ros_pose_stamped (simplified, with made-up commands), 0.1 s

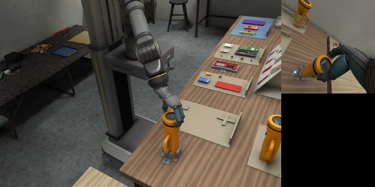R 491 -403 956, -2 1 -100, 90 -43 -2, 54, tips 12 4 105, 20 70 105, 6 70 105. Camera 766 -883 1460, -51 63 -59, 81 58 -8
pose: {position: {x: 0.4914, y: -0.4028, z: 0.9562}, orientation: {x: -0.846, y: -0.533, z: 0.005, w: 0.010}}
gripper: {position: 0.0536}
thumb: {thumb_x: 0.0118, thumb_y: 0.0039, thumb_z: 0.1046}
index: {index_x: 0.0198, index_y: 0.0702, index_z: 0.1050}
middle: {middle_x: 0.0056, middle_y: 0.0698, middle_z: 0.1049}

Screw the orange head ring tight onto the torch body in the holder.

pose: {position: {x: 0.4903, y: -0.4036, z: 0.9557}, orientation: {x: -0.975, y: -0.224, z: 0.001, w: 0.006}}
gripper: {position: 0.0391}
thumb: {thumb_x: 0.0138, thumb_y: 0.0213, thumb_z: 0.1036}
index: {index_x: 0.0190, index_y: 0.0629, index_z: 0.1045}
middle: {middle_x: 0.0056, middle_y: 0.0602, middle_z: 0.1034}
